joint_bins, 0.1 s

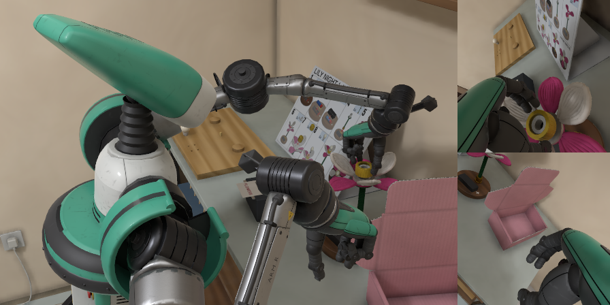R joints 145 110 -85 141 109 -98 19, 279 -320 1135, -1 0 -100, 96 30 -1, 37, tips 15 21 124, 24 73 126, 6 73 126, -10 40 66, -21 39 60. L joints 117 -3 -113 46 95 -115 135, 585 70 1035, 0 0 -100, 10 -100 0, 49, tips 15 -15 124, 24 -78 125, 6 -79 125, -10 -40 66, -21 -39 60. Torso joints 234. Base. Camera -39 -837 1649, 26 84 -47, 95 -32 -4

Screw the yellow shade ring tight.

128 128 128 128 128 128 128 99 128 128 128 128 128 128 128 128 128 128 128 128 128 128 128 128 128 128 128 128 128 128 123 128 125 128 128 129 128 128 130 128 128 128 128 128 128 128 128 128 128 128
